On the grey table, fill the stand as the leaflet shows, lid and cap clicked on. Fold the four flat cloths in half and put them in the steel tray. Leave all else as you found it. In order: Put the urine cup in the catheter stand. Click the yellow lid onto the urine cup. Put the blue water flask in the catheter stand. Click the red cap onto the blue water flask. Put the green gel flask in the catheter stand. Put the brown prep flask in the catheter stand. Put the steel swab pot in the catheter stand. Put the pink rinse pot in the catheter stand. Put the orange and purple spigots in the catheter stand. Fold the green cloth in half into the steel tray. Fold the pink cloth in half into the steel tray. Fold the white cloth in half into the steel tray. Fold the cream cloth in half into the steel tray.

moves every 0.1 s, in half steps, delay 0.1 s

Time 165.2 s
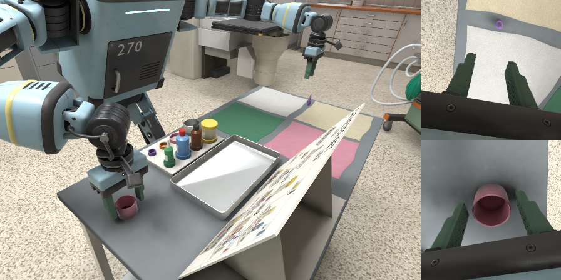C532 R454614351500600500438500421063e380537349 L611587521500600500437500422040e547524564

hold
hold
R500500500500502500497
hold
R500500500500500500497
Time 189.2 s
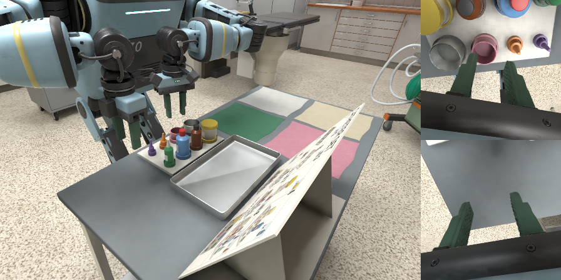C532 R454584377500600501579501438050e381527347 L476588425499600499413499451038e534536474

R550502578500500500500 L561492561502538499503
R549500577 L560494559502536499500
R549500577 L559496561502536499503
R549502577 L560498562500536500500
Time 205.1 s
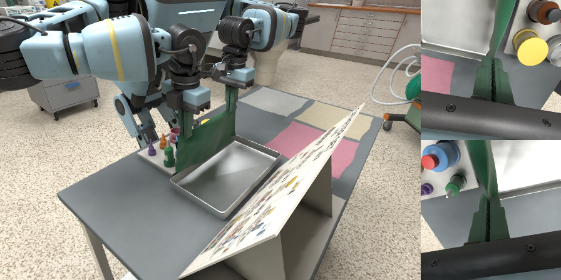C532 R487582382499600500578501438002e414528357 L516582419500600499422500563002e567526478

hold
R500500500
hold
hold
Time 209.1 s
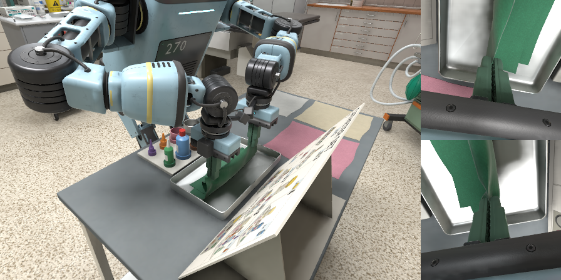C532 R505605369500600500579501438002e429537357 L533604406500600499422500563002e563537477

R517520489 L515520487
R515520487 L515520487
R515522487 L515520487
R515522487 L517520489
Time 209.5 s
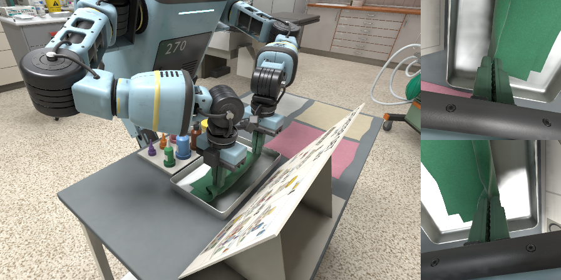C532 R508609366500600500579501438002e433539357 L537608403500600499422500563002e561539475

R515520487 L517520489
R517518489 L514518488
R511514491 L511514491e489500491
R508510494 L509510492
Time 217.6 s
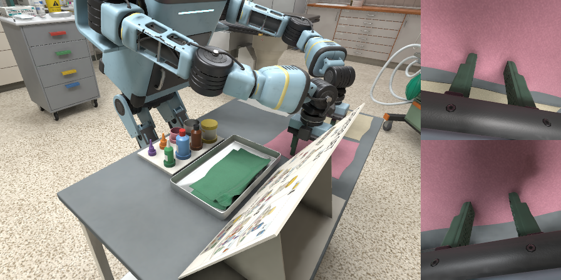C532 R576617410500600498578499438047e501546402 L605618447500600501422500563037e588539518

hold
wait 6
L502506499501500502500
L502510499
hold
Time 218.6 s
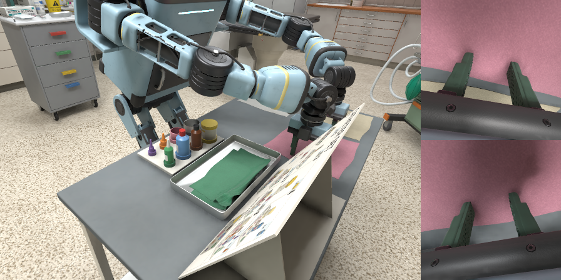C532 R576617410500600498578499438047e501546402 L605618447500600501422499563046e587539518

hold
R500510500501500502492 L502510499501500502493
L502508499
L502508499500500500492
L498508501500500500494
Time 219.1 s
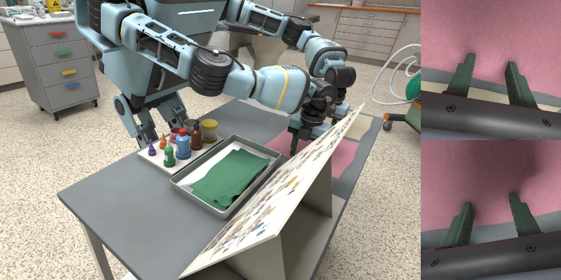C532 R576617410500600498578499438047e501546402 L605618447500600501422499563039e587539518

hold
R497510503503500503493
hold
R497510503501500502493 L500508500501500502493
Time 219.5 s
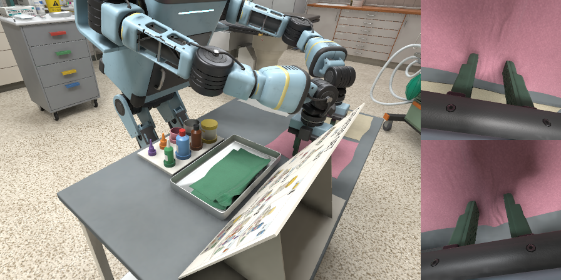C532 R576617409500600498578499438034e501546402 L605618447500600501422499563034e587539518

hold
hold
hold
hold
R497510503500500503493 L500508503500500500493
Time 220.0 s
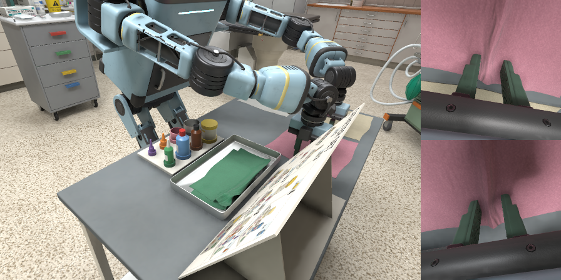C532 R576617409501600498578498438028e501546402 L605618447500600501422499563028e587539518

hold
R497510503501500502493 L501508502501500502494
hold
hold
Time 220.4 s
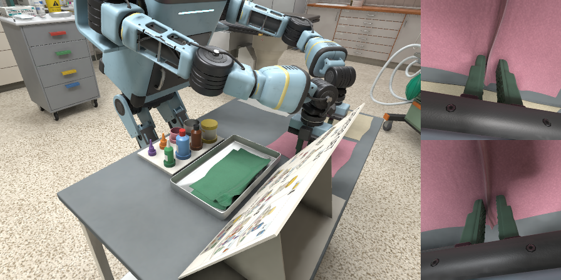C532 R576617410501600498578498438016e501546403 L605618447500600501422499563016e587539518

R497510503501500502494 L500508500500500500494
hold
hold
R498510501500500503496 L500508503501500502496
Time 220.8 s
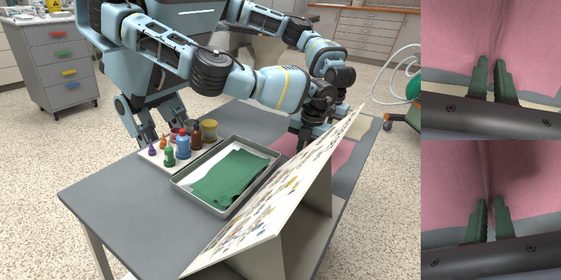C532 R576617410501600498578498438011e501546402 L605618447500600501422499563010e587539518

R498510501500500503496
R497510500500500500497 L498508501501500502497
hold
hold
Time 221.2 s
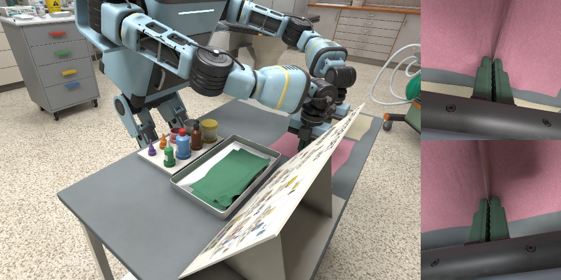C532 R576617410501600498578498438002e501546402 L605618447500600501422499563002e587540518

hold
R497502500501500502497e503492497 L500500503
R497492500e502488493 L498490501
R499478498 L498476501
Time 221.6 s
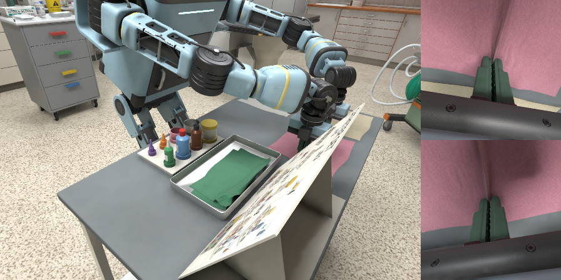C532 R576617410500600498578499438002e501546402 L605617447499600501422499563002e587539518

R500466500 L498464501
R500456500 L500456500
R500448500 L501448502
R500440500498498501500 L500440500
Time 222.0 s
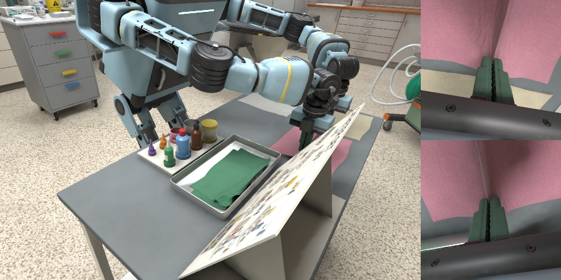C532 R576609410500600499578499438002e501542399 L605609447499600501422499563002e588536519

R498436501 L498436501e508464509
R493434501 L494434502e508460509
R487436503 L485436504
R474442509 L474440509500500500500
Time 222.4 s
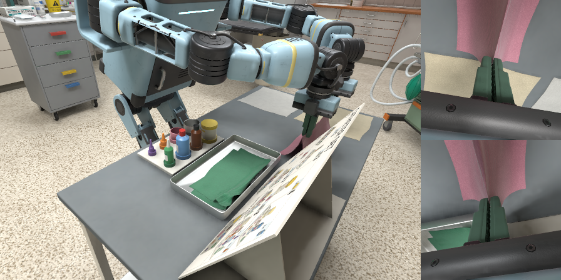C532 R575595410500600498579499438002e500536395 L604595447499600501422499563002e590529522

R462448514 L465448514
R452458517 L453460519
R446468519e468488459 L444468521
R443474519 L443474522
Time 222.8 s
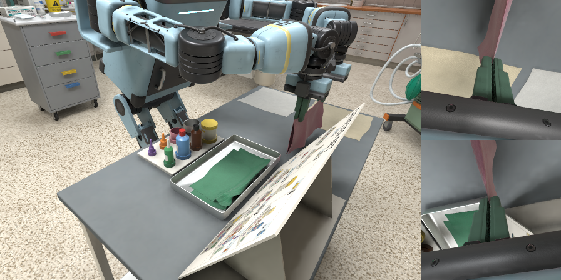C532 R566584413500600498579499438002e495532387 L595584451500600501422499563002e591524526

R440476519498500501500 L441476520
R439478517 L440478519
R438480513 L438480516e501486507
R437484506 L435484507e500486497
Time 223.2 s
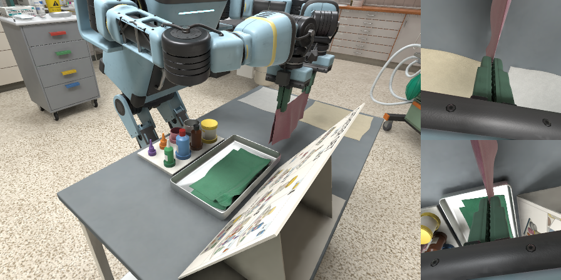C532 R553579417500600498579498438002e488531379 L582579455500600501422499563002e592522531

R433488498 L435488500
R433494491 L434492493
R436496486 L433494486
R435500481 L433500483
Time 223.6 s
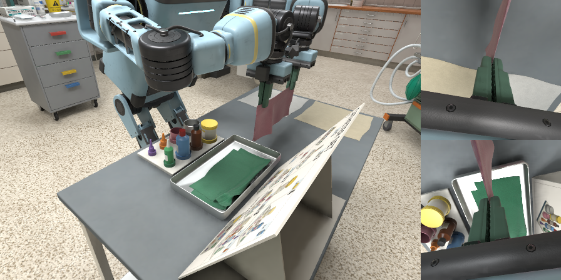C532 R539577417500600498579499438002e480531372 L568576454499600501422499563002e592520528

R434500480 L435500481
R434502480e443496469 L435500479
R434502480498500501500 L435500479
R435500479 L435500479
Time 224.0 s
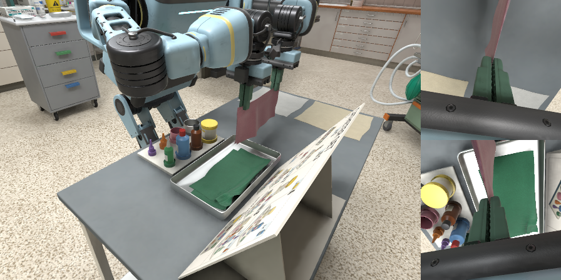C532 R525577413500600499579499438002e468532364 L553576450499600501422499563002e590520519

R437500477 L435500479e486496452
R437500472 L437500475e481494446
R439500468 L440500469
R445500462 L445502462
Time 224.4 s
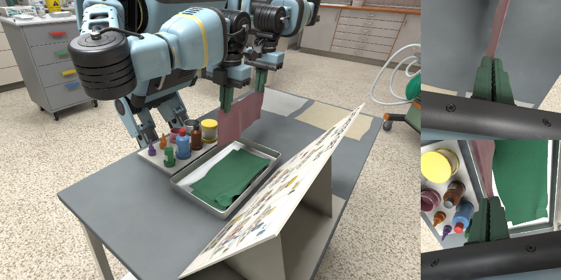C532 R511577407500600498579499438002e454531359 L539576444499600502422499563002e587520507

R448500457 L448500457
R452502452 L452500452
R455502449 L455500449
R456500448 L456500448
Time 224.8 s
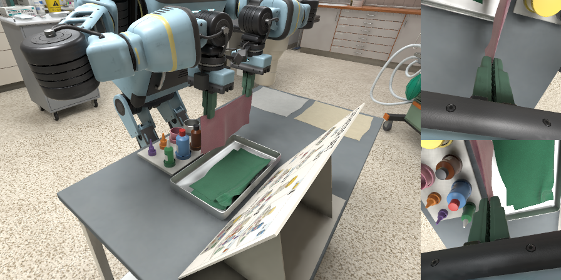C532 R500577397500600498579499438002e438530356 L528576435499600502422498563002e580521494

R458500449 L459500448
R460502452 L462502451e461496454
R465506459 L465506459e465496461
R475512467 L473512468
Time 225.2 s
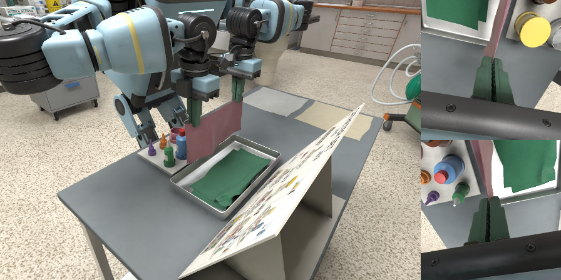C532 R491577386500600498579499438002e423528356 L520576424499600502422498563002e572521482

R484518477 L482520479
R491520489 L491520489
R497518497 L497518497
R500510500
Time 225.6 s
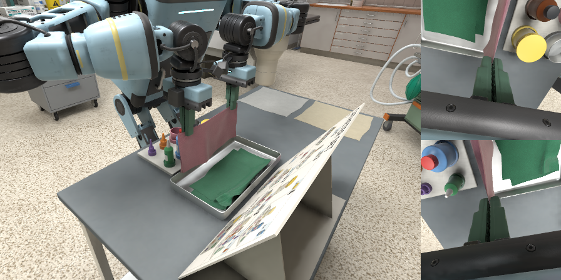C532 R488581382500600498579499438002e416528357 L516580420499600502422498563002e567522478

hold
hold
hold
hold
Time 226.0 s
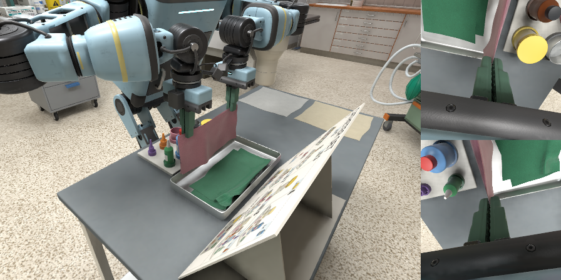C532 R488582382500600498579499438002e415529357 L516581420499600501422499563002e567523478

hold
R503504497 L503506497
R506510495 L506512495
R508518491 L508518491
R509522489 L509520489
R511522488 L511522488
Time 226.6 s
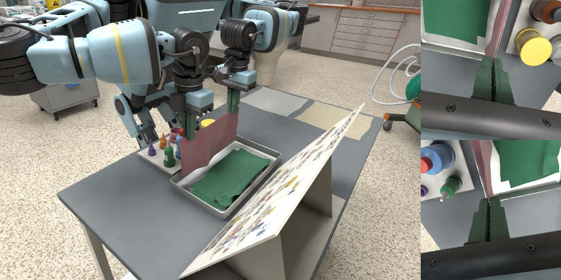C532 R489584381500600498579499438002e416530357 L518583418499600502422499563002e567524478

R514522486 L514524486
R517522486 L517524486
R517524486 L518522485
R517522486 L517522486
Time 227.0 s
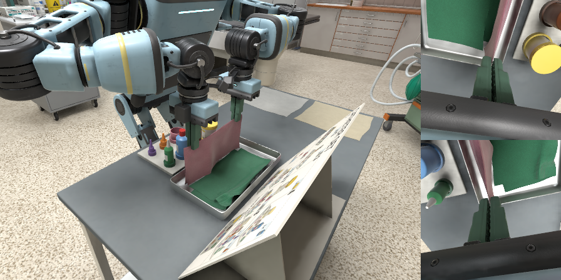C532 R492589378499600498579499438002e418532357 L520588416499600502422499563002e566527477

R517522486e513502497 L517522486
R518524487 L517522486
R518522487 L515524487
R517522486 L515524487
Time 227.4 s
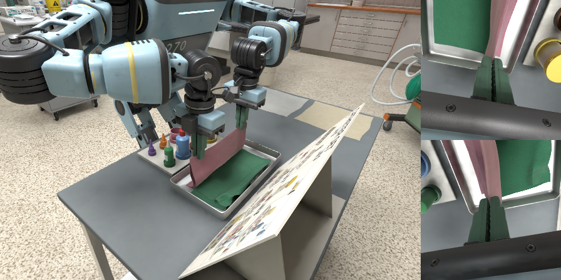C532 R496594375499600498579499438002e422533356 L524593413499600502422498563002e566530477

R515524487502500499500 L515524487e496504498
R514524488 L515522487
R514520488 L514520488
R511516491 L511516491
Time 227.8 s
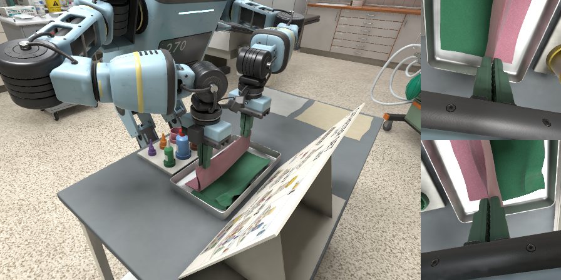C532 R499599372500600499579499438002e424535357 L528598410499600502422499563002e565531476

R508512494 L508510494
L505506496
hold
R500500500
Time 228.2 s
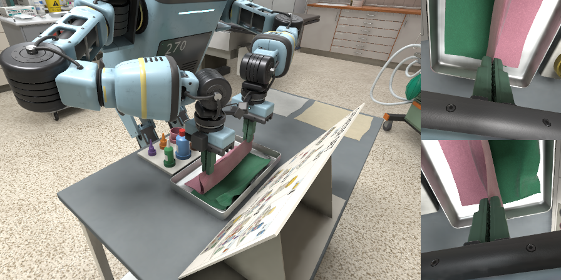C532 R501602371500600498579499438002e426537357 L529601408499600501422499563002e564533476

hold
hold
R503504497 L504504499
R507508496 L507508496
R510512494 L509512492
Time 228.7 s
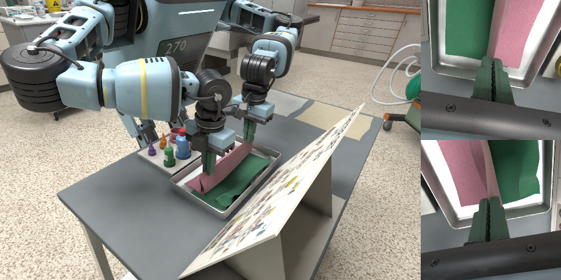C532 R502602371500600498579499438002e426537357 L530601408499600501422499563002e564533476

R511516491 L511516491
R512518490 L512518490
R514518488 L514518488
R517518489 L514518488
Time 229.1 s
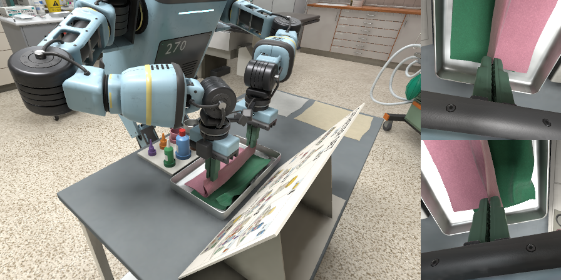C532 R504606369500600498579499438002e428538357 L532605406499600502422499563002e563535475

R515518490 L514518488
R514518488 L514518488
R514518488 L514520488
R515518490 L514518488
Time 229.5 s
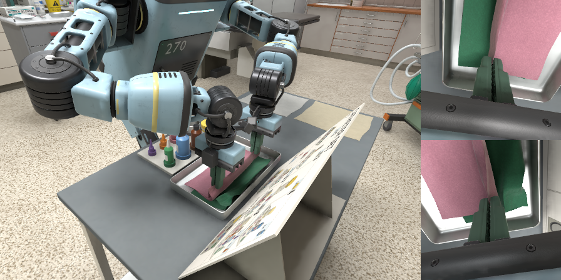C532 R507610366500600498579499438002e432540357 L536609404499600501422499563002e561537474

R512518490 L512516490
R509514492 L511514491
R509510495 L508510494
hold
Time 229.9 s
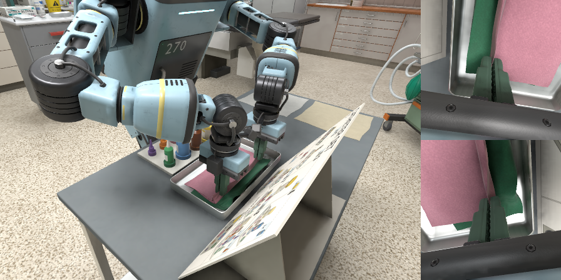C532 R510613364500600498579499438002e434542358 L538612401499600501422499563002e559539473

L502502499
hold
L500500500
R499500498500502500516 L500500500500500500516
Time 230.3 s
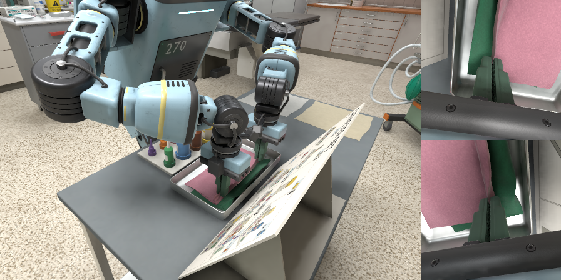C532 R510614364500600498579499438002e435542358 L538613401499600501422499563002e558540473

hold
R500500500
hold
hold
hold
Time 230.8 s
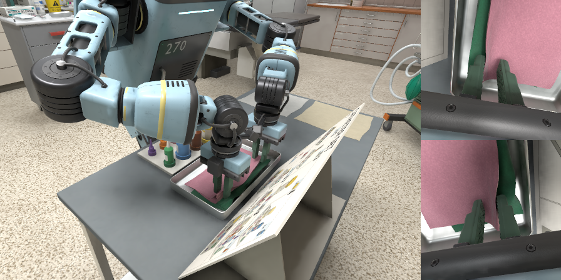C532 R510614364500600498578499438018e435542358 L538613401499600501422499563018e558540473

R503492497 L502492499
R506484495 L506482495
R509474492 L509472492
R508466494 L508466494
R503454497500498500500 L503456497
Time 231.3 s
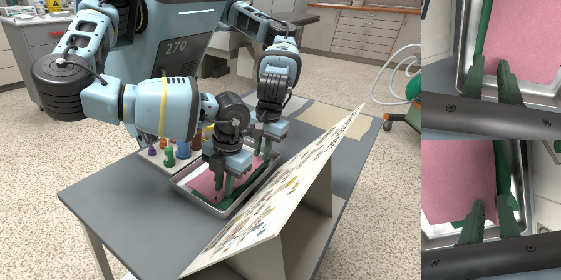C532 R511610363500600498578499438018e436541358 L540609400499600501422499563018e559538473

R498446501500498500511 L498446501500500500511e514466504
R497442503 L497442503e514462504
R495444504500500500521 L497444505500500500515e513466503
R495452504 L495452504
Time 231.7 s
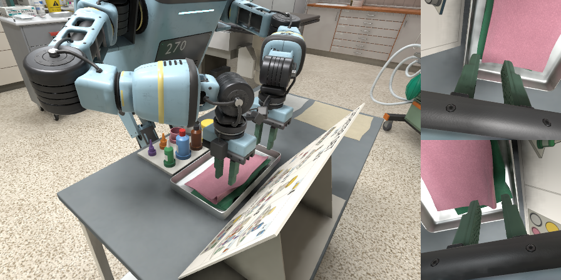C532 R512599363500600498579499438029e435537357 L540598400500600501422499563029e561531473

R495458504500500500505 L495458504500500500505
R497468503e497484497 L497468503
R498478501e500484497 L498478501
hold
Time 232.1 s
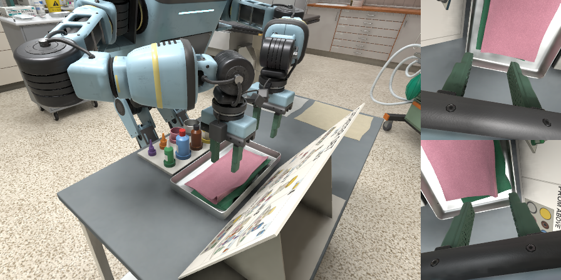C532 R511590364500600498579498438047e434533356 L539589401500600501422499563047e563527474

R500498500 L500496500
R500500500
hold
R501500502 L501500502
R503500510 L503500510
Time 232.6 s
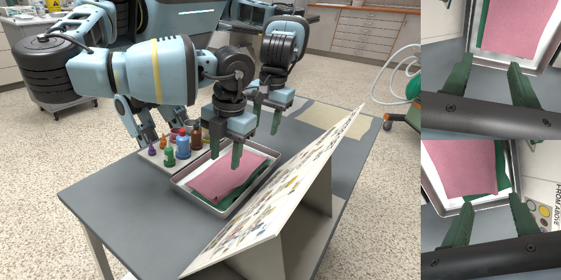C532 R511589364500600498579499438047e434532356 L539587401500600501422499563047e563526474

R507498520 L506500523
R511498535 L511498535
R514496545 L516498547
R519496560 L522496560
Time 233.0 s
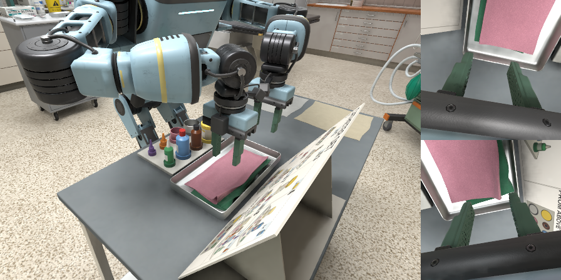C532 R512588368500600498579499438047e436533356 L540587406500600501422499563047e567526478

R522496570 L525496570e552492559
R527496582 L527496582e554490567
R528494586 L528496589e550494573
R528494589 L530496592e548498582
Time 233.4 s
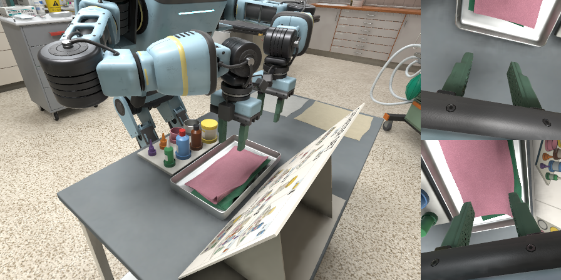C532 R517587383500600498579499438047e444535357 L545586421500600500422499563047e578525490

R526496590 L530496592e542494582
R525498592 L526498593
R523498593 L523498596
R520498593 L521498594
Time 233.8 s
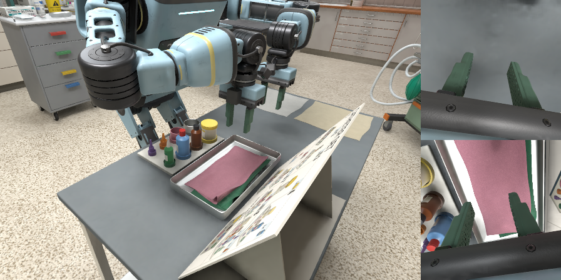C532 R522586403500600498579499438047e458537361 L551586441499600501422499563047e587524509

R517502592e568506534 L519502594
R516502594 L517504595
R515500592500500500500 L516502591
R514502588 L515502587
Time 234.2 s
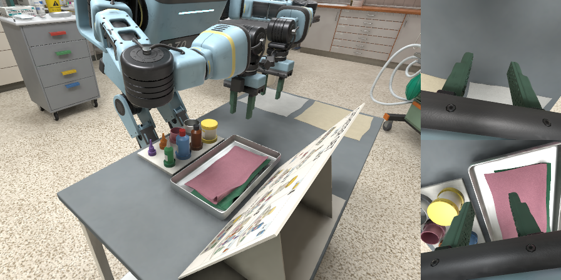C532 R526586424500600498579499438047e473539369 L555586462499600501422499563047e592524529

R514502579 L511502579e498492582
R511502566500500500500 L510502568
R508500553e540490532 L509502555
R506500539e531480521 L506502539
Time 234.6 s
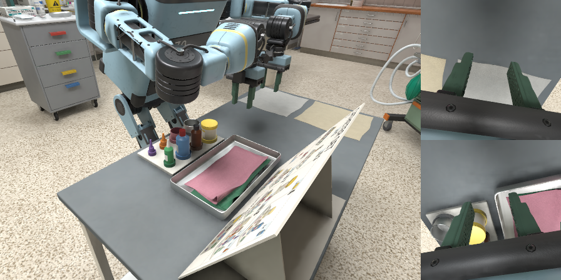C532 R528587441500600498578499438047e485541379 L557586479499600501422499563047e591523548

R506500529e523480515 L505500527
R502500514 L503500513
L503500503
hold
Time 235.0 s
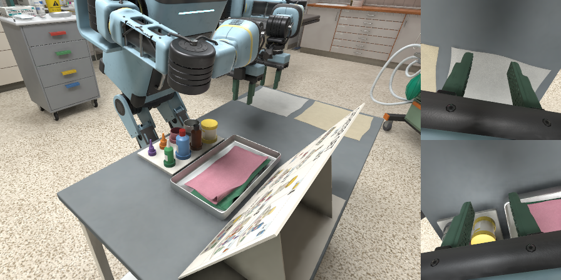C532 R529587448500600498579499438047e490537382 L558586486499600501422499563047e590523555

R500502500 L500500500
hold
hold
B500501500
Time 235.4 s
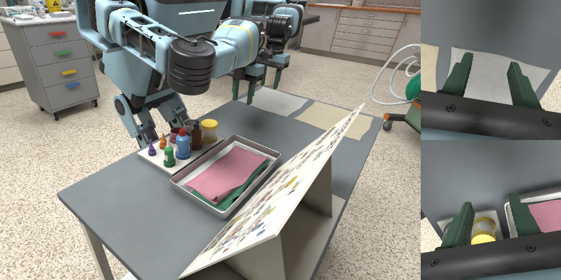C532 R529587448500600498579499438047e490537382 L559586486499600501422499563047e590523555

B500506500
B500513500
B500519500
B500524500
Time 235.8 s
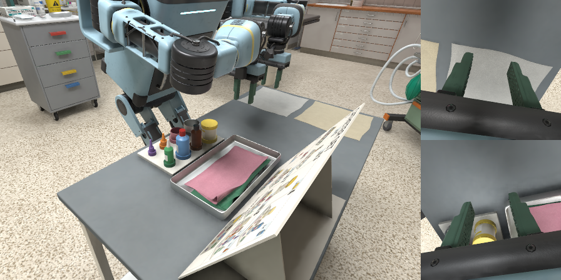C532 R531587450500600499579499438047e492537384 L561586488499600501422499563047e592523557

B500529500
B500533500
B501534500
B501534500
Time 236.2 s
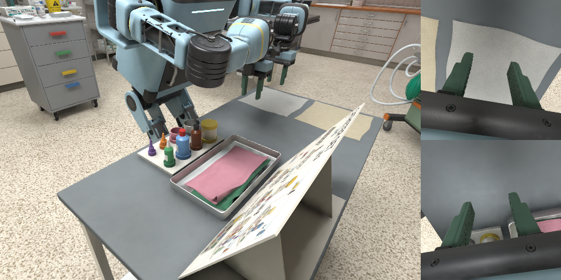C532 R540587461500600498579499438047e499537394 L569586499499600501422499563047e599523567

B500533500
B500530500
B500527500
B500523500
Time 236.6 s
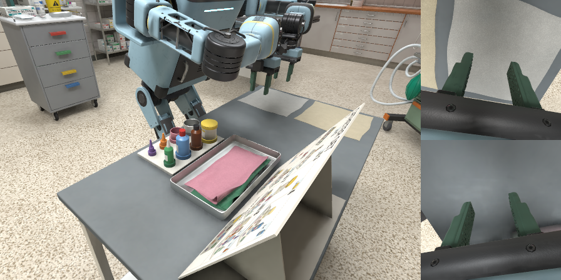C532 R549587472500600498579499438047e508537405 L578586510499600501422499563047e608523578

B500517500
B500511500
hold
hold
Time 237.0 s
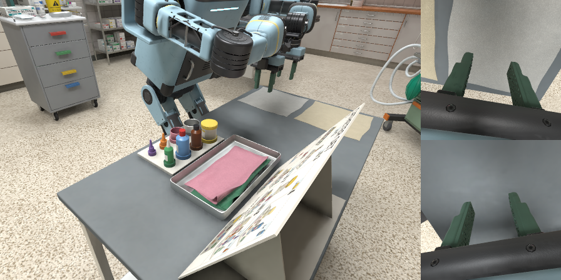C532 R553587477500600498579499438047e513537411 L582586515499600501422499563047e613523584

B500500500
B500502500
B500504500
B500505500
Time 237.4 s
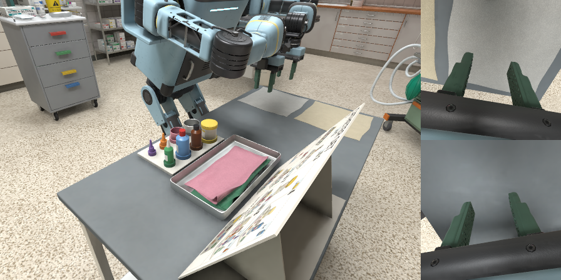C532 R553587477500600498579499438047e513537412 L582586515499600501422499563047e614523585

B500505500
B500506500
B500507500
B501508500
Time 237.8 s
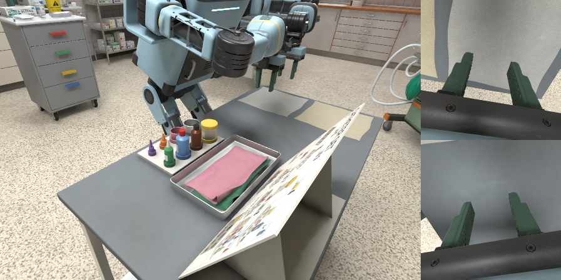C532 R554587479500600498579499438047e515537413 L583586517499600501422499563047e615523586

B501508500
B500508500
B500509500
B500510500
